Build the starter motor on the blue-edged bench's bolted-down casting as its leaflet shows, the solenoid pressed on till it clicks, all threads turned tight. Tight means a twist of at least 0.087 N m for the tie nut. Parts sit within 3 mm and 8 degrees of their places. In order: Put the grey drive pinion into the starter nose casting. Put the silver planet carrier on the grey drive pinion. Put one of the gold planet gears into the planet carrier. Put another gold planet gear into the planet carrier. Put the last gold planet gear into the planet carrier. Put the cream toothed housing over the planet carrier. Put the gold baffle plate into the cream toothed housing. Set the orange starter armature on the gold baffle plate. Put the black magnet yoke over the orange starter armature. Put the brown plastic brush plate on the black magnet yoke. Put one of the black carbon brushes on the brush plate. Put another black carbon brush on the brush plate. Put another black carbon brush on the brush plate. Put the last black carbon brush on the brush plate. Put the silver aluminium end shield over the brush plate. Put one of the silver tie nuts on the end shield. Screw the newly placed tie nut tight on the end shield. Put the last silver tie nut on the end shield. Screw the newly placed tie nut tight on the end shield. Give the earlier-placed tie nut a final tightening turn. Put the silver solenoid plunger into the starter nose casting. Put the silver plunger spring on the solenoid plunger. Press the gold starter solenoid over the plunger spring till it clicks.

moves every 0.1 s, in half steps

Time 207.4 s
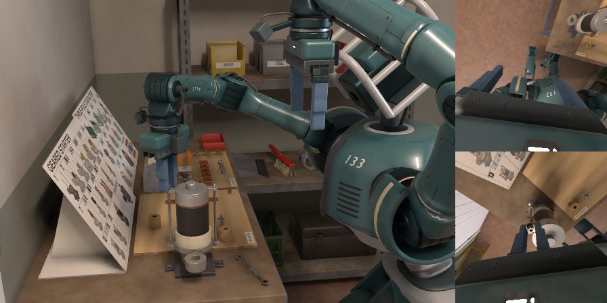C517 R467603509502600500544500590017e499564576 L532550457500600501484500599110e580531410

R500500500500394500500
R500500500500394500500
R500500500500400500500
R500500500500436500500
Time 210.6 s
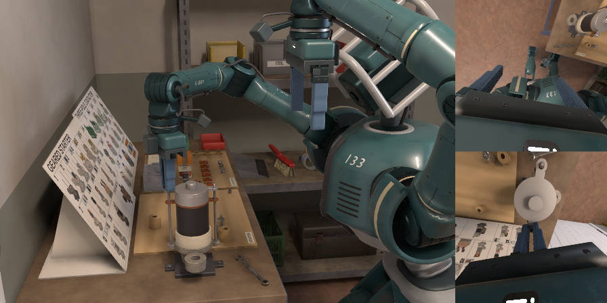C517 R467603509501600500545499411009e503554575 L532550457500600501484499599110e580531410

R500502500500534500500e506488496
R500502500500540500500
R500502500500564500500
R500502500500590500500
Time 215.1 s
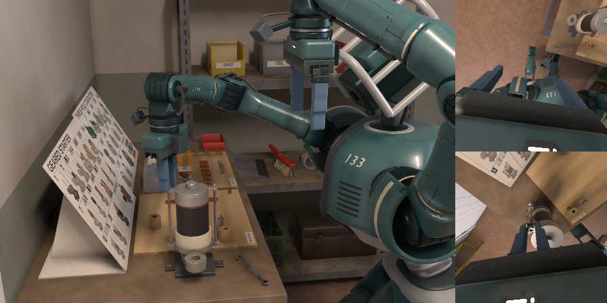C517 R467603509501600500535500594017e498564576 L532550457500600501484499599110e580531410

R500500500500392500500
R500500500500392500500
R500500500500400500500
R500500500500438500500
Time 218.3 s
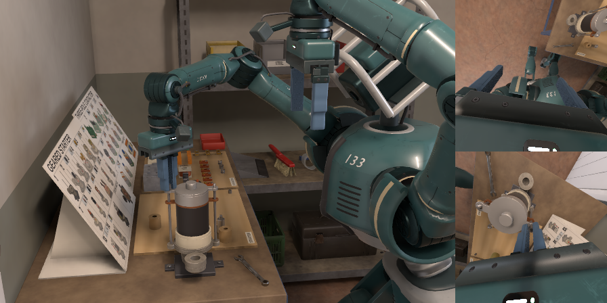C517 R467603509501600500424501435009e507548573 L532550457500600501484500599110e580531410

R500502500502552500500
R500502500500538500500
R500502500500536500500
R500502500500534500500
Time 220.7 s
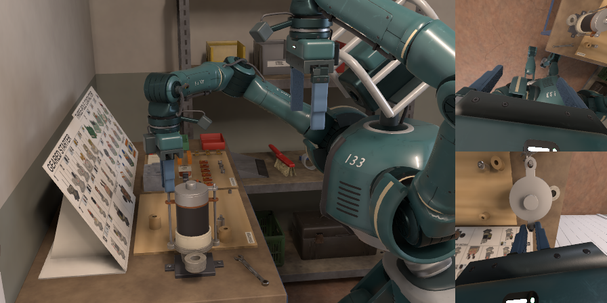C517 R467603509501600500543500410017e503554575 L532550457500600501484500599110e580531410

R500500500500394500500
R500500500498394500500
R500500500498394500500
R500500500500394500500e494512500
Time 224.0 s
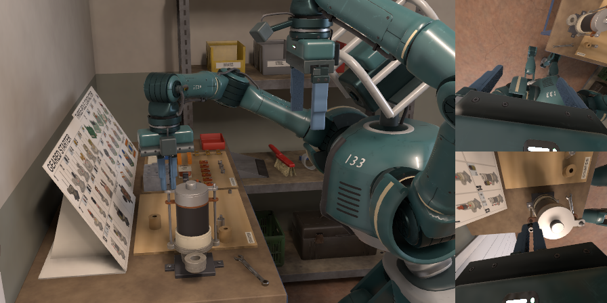C517 R467603509501600499598499517009e500561576 L532550457500600501484499599110e580531410

R500502500502606500500
R500502500500606500500e508480498
R500502500500608500500
R500502500500606500500
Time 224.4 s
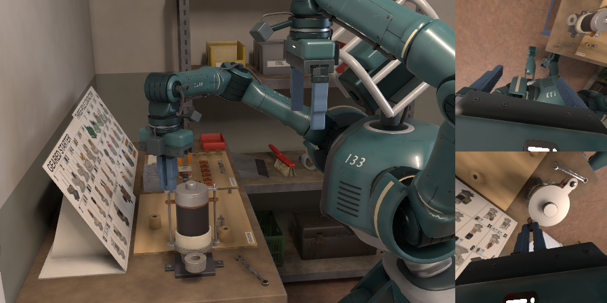C517 R467603509501600500582499443009e502557576 L532550457500600501485500599110e580530410

R500502500502608500500
R500502500502608500500e512478492
R500502500500606500500
R500502500500606500500
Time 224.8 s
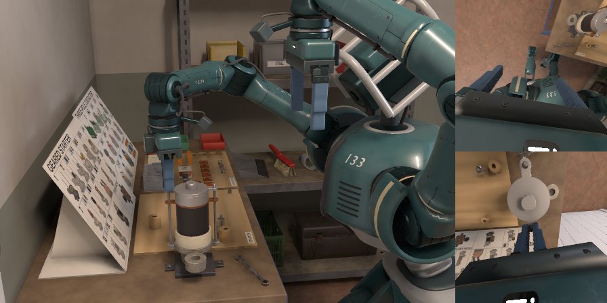C517 R467603509501600500518499402009e504553575 L532550457500600501484499599110e580531410

R500502500502608500500
R500502500502608500500
R500502500502606500500e516476490
R500502500500602500500
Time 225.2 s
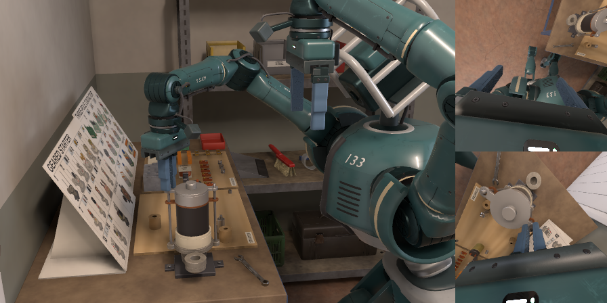C517 R467603509501600500443500418009e507549573 L532550457500600501484500599110e580530410

R500502500500578500500
R500502500502552498500
R500502500502538498500
R500502500500534500500
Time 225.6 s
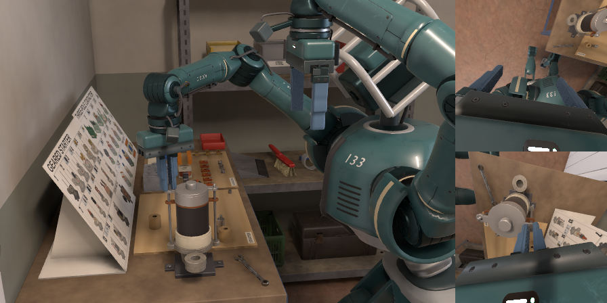C517 R467603509502600500413501451009e508546572 L532550457500600501484500599110e580530410

R500502500500534500500
R500502500502540500500
R500502500502564500500
R500502500502582500500
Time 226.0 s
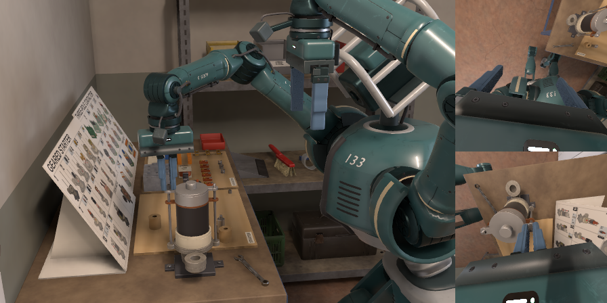C517 R467603509501600500401501484009e510544571 L532550457500600501484500599110e580530410

R502502500500560500500
R502502500500524500500
hold
hold
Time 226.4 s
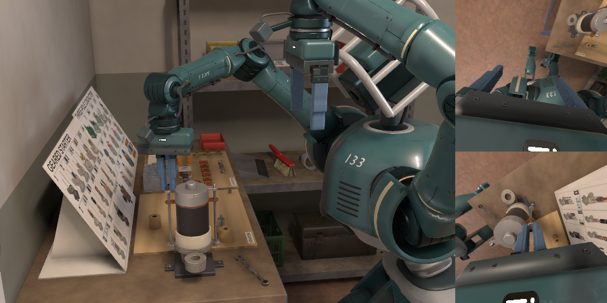C517 R467603509501600500401501511009e511543570 L532550457500600501484500599110e580530410

R502502500500484498508
R500502500500464498500
R500500500500432500500e492510504
R500500500500406500500
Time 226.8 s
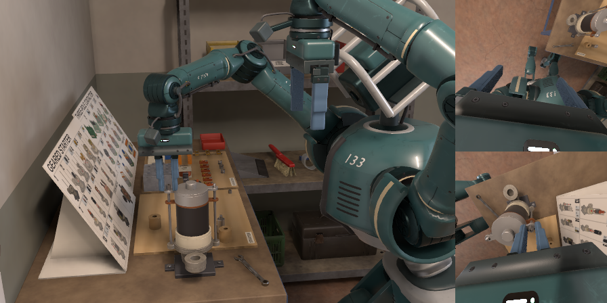C517 R467604509501600500401501485017e510544571 L532550457500600501484499599110e580531410

R500500500498394500500
R498500500498394500500
R500498500500394500500
R500498500500392500500
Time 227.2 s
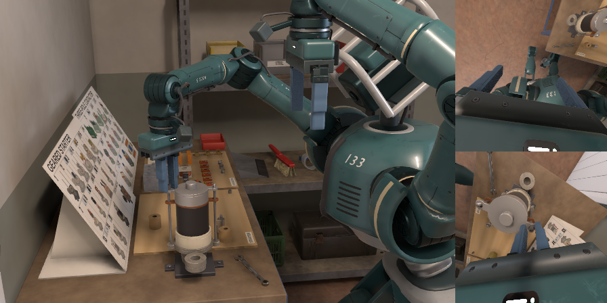C517 R467604509501600500439501420017e507549573 L532550457500600501484499599110e580531410

R500500500498392500500
R498500500498392500500e490516508
R500500500500394500500
R500500500500394500500
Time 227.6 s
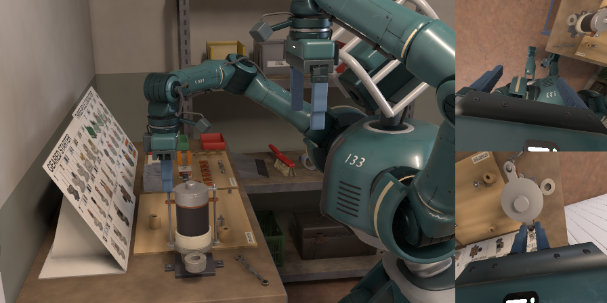C517 R467603509501600500514500401017e504553575 L532550457500600501484500599110e580530410

R500502500498392500500
R500500500498394500500
R500500500500394500500
R500500500500392500500
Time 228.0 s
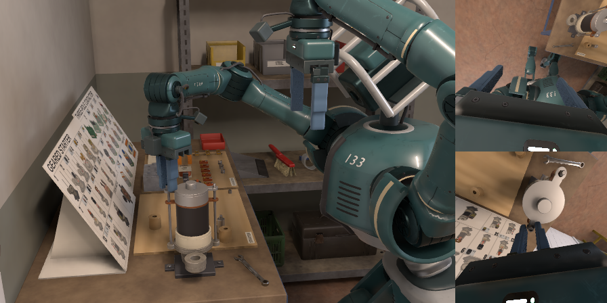C517 R467603509501600500580499439017e502557576 L532550457500600501484499599110e580530410

R498500500500392500500e494514502
R500500500498392500500
R500498500498394500500
R500500500500394500500
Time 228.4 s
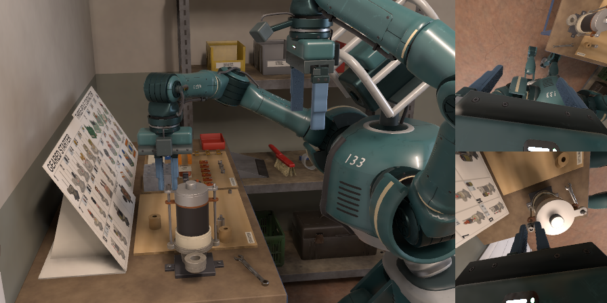C517 R467603509501600499599499514017e500561576 L532550457500600501484499599110e580530410

R500500500500394500500
R500500500500392500500
R500500502500394500500e496508500
R500500500500392500500
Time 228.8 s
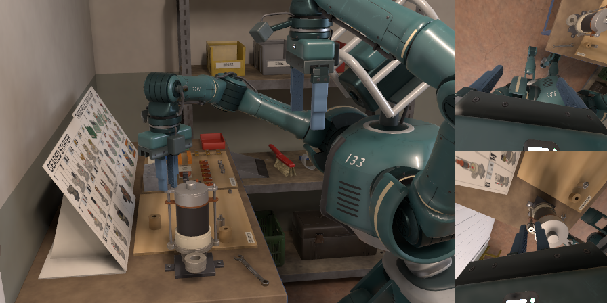C517 R467603509501600500561499579017e498564576 L532550457500600501484500599110e580530410

R500500500500392500500
R500500500500392500500
R500500500500394500500
R500500500500400500500
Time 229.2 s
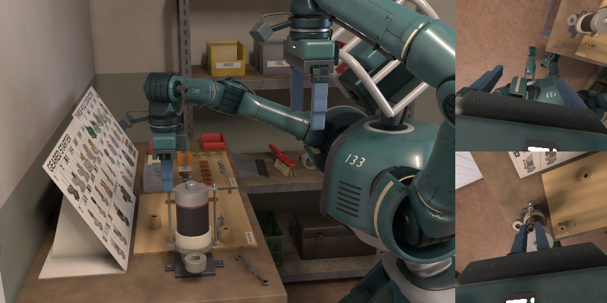C517 R467603509501600500487500599017e497567576 L532550457500600501484500599110e580530410

R500500500500436500500
hold
hold
hold
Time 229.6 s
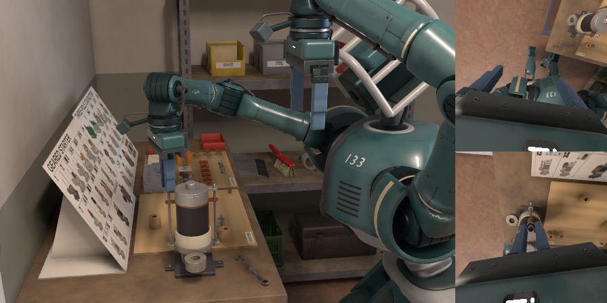C517 R467603509501600500460501591017e497568576 L532550457500600501484499599110e580530410

R500500500500516500490e506482500
R500500500500536500500e512472504
R500500500500566500500
R500500500500590500500
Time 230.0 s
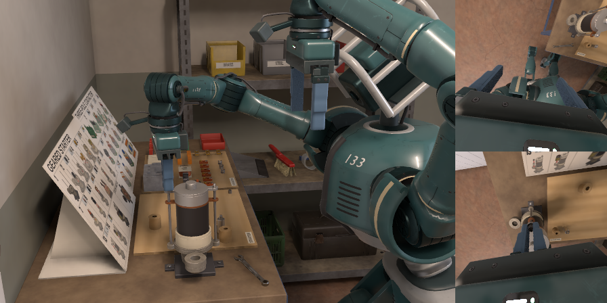C517 R467603509501600500485500599009e498564576 L532550457500600501484499599110e580531410

R500500500500604500500e508482500
R500500500500606500497
R500500500500606500500
R500500500500606500500
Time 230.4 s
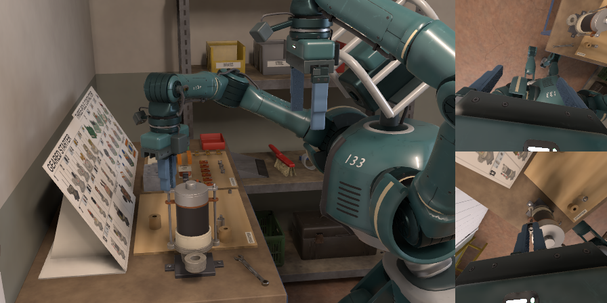C517 R467603509501600500558500582009e500561576 L532550457500600501484499599110e580531410

R500500500500606500500
R500500500502608500500e510480496
R500500500502608500500
R500500500500606500500
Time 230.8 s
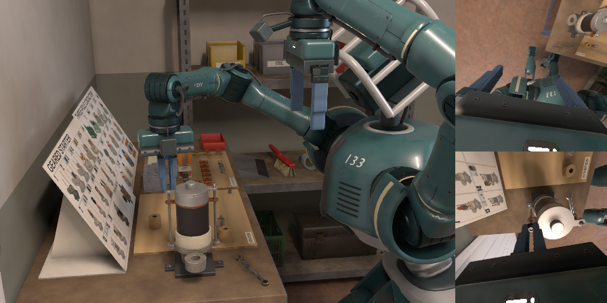C517 R467603509501600500599499517009e502557576 L532550457500600501484500599110e580531410

R500500500500606500500
R500500500500602500500e510478494
R500500500502578500500
R500500500500552500500
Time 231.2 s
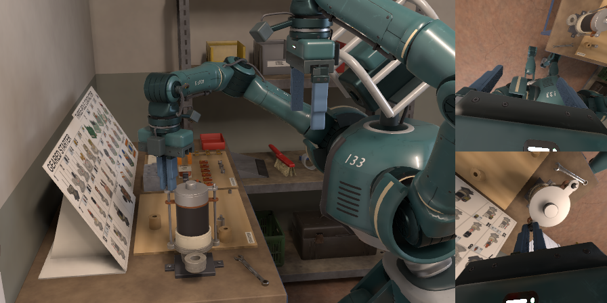C517 R467603509501600500587499450009e504554575 L532550457500600501484500599110e580530410

R500500500500538500500
R500500500500534500500
R500500500500534500500
R500500500500540500500
